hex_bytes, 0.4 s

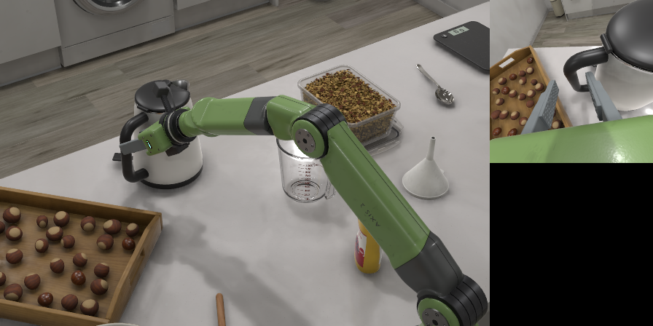R -230 986 1292, -69 58 45, 58 6 82, 49. Camera 1141, 0 63 78, 100 1 0

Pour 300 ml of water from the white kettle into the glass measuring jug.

7FB8049CD7DA7FE81D86A
